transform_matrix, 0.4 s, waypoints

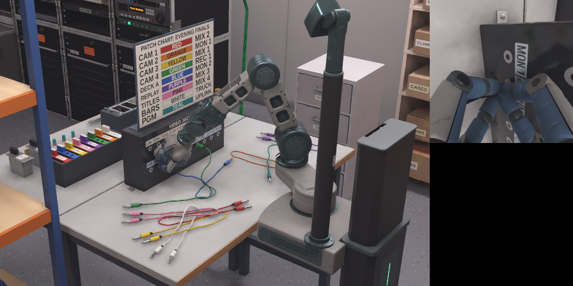R 617 118 942, 62 0 -79, 55 -72 43, 6, tips 0 -16 156, 9 0 153, 0 9 153, -16 0 156. Base. Camera -863 1605 2016, 58 -69 -43, -77 -64 0
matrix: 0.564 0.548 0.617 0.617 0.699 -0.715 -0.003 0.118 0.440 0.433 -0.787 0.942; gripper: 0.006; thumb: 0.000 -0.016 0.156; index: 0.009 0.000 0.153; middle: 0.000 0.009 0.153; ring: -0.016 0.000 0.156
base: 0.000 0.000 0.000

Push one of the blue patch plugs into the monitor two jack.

matrix: 0.567 0.552 0.611 0.633 0.696 -0.718 0.002 0.119 0.440 0.424 -0.792 0.942; gripper: 0.000; thumb: 0.000 0.004 0.144; index: -0.014 0.000 0.137; middle: 0.000 -0.015 0.136; ring: 0.015 0.000 0.134
